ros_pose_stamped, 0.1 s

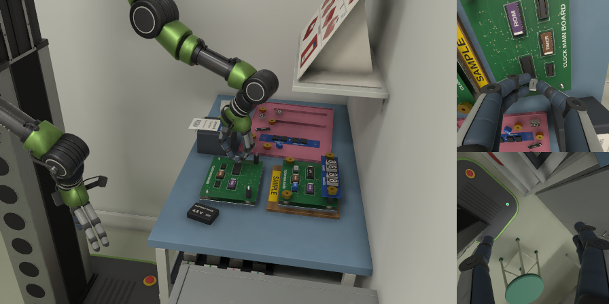R 147 -205 783, 26 -13 -96, 70 -65 28, 126, tips 0 -75 146, 12 74 147, -12 74 147. L 467 97 862, 2 0 -100, -95 31 -2, 9, tips 0 14 145, 12 -12 146, -12 -12 146. Base. Camera 601 -959 1503, -13 85 -51, 99 16 2
right_pose: {position: {x: 0.1470, y: -0.2053, z: 0.7826}, orientation: {x: 0.904, y: 0.401, z: 0.092, w: 0.113}}
right_gripper: {position: 0.1261}
right_thumb: {thumb_x: 0.0000, thumb_y: -0.0749, thumb_z: 0.1456}
right_index: {index_x: 0.0115, index_y: 0.0737, index_z: 0.1467}
right_middle: {middle_x: -0.0115, middle_y: 0.0737, middle_z: 0.1467}
left_pose: {position: {x: 0.4673, y: 0.0971, z: 0.8621}, orientation: {x: -0.587, y: 0.809, z: -0.007, w: 0.009}}
left_gripper: {position: 0.0085}
left_thumb: {thumb_x: 0.0000, thumb_y: 0.0137, thumb_z: 0.1454}
left_index: {index_x: 0.0115, index_y: -0.0116, index_z: 0.1464}
left_middle: {middle_x: -0.0115, middle_y: -0.0123, middle_z: 0.1464}
base: {forward: 0.0000, left: 0.0000, turn_left: 0.000}

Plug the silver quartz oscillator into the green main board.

right_pose: {position: {x: 0.1468, y: -0.2051, z: 0.7828}, orientation: {x: 0.904, y: 0.401, z: 0.092, w: 0.113}}
right_index: {index_x: 0.0115, index_y: 0.0736, index_z: 0.1467}
right_middle: {middle_x: -0.0115, middle_y: 0.0736, middle_z: 0.1467}
left_pose: {position: {x: 0.4383, y: 0.0926, z: 0.8539}, orientation: {x: -0.689, y: 0.725, z: -0.003, w: 0.004}}
left_gripper: {position: 0.0000}
left_thumb: {thumb_x: 0.0000, thumb_y: 0.0061, thumb_z: 0.1428}
left_index: {index_x: 0.0115, index_y: -0.0059, index_z: 0.1443}
left_middle: {middle_x: -0.0115, middle_y: -0.0061, middle_z: 0.1443}
